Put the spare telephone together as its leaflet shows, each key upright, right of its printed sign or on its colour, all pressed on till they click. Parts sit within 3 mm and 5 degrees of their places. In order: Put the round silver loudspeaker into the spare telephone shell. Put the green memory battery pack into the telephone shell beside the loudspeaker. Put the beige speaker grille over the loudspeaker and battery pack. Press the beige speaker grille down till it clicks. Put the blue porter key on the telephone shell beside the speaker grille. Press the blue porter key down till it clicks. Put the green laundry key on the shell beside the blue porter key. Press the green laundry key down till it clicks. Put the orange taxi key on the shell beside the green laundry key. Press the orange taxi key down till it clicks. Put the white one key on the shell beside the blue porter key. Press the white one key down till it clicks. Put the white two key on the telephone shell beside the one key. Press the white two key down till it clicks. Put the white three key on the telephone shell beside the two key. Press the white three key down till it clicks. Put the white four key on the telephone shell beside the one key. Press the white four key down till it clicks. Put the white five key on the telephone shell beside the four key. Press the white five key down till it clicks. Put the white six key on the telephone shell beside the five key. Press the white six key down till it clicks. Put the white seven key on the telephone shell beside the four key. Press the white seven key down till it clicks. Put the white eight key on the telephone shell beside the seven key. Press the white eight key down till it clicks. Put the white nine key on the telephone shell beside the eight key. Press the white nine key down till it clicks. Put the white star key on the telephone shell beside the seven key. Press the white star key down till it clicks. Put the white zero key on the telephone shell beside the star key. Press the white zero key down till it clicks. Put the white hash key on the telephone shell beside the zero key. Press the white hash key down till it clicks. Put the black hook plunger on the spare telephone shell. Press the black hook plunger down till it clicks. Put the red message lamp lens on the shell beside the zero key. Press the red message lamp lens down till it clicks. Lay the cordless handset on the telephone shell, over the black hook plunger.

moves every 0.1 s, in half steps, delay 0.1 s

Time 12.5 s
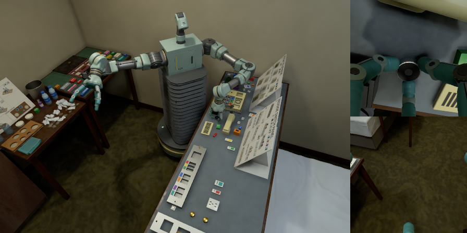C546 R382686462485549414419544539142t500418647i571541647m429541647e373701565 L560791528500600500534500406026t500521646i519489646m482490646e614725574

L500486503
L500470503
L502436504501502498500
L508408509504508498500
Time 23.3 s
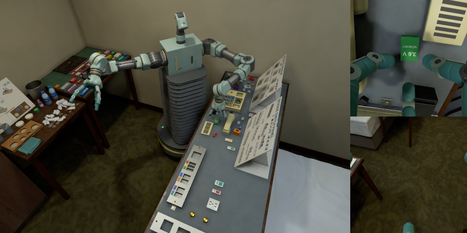C546 R382686462485549414419544539142t500418647i571541647m429541647e373701565 L560783522500600500404500472041t500528646i525486647m475485647e610710570

L502516504500506500500
L502532507500510500500
L502540507500510500500
L501534506
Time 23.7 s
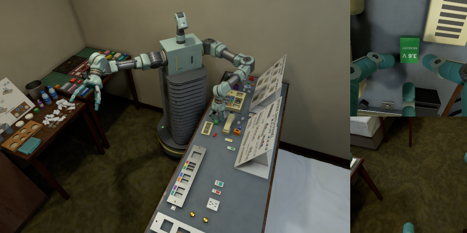C546 R382686462485549414419544539142t500418647i571541647m429541647e373701565 L560787523500600500403500475041t500528646i525486647m475485647e610713570

L500522503
L500512503
L500506503
hold
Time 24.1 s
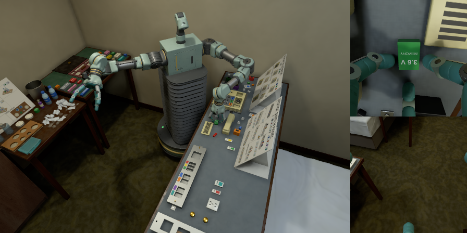C546 R382686462485549414419544539142t500418647i571541647m429541647e373701565 L560791523500600500403500476041t500528646i525486647m475485647e610715570

hold
hold
Lt500497500i496502500m504502500
Lt500490500i495502500m509505500
Li495503500m506503500
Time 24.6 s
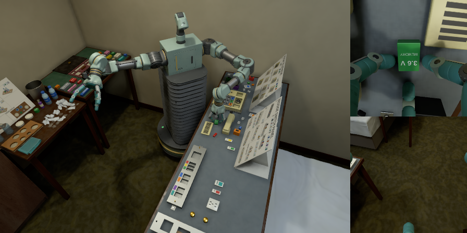C546 R382686462485549414419544539142t500418647i571541647m429541647e373701565 L560791523500600500403500476035t500525646i523487647m478487647e610715570

Lt500496501i495503500m505503500
Lt500501500i498502499m501501499
Lt500497498i494504497m505503498
Lt500493496i491506495m508505496
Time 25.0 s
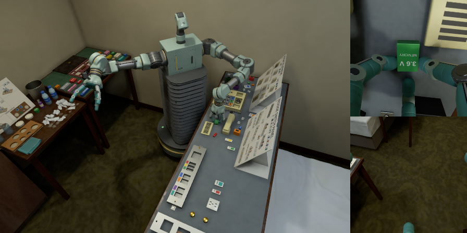C546 R382686462485549414419544539142t500418647i571541647m429541647e373701565 L560791523500600500403500476027t500522647i520488647m483490646e610715570

Lt500490496i490507495m509505495
Lt500492497
Lt500492497i492509496m504502498
Li493510496
